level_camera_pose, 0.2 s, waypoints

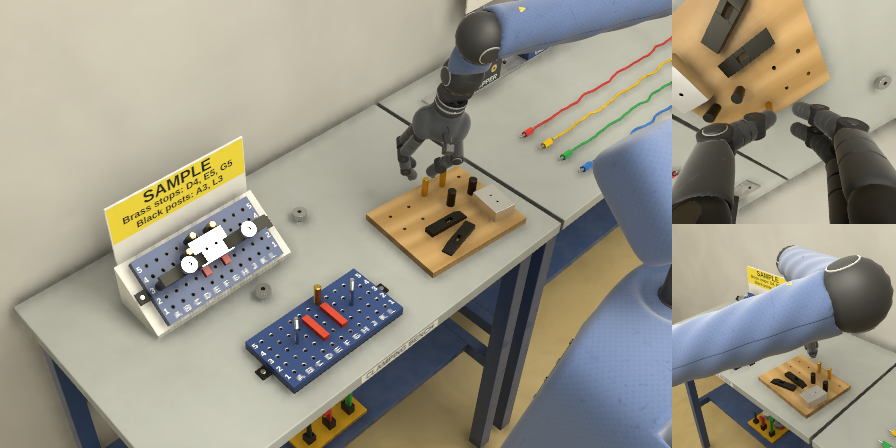R 185 1180 1383, -19 97 15, -98 -19 -4, 19, tips 0 -22 177, 15 20 178, -15 20 178. Base. Camera 2155, 1 70 72, 100 -1 0
R546795596481597515402481496019t500500500i500500500m500500500 B500500500

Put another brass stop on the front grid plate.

R550798601489599503401489500019
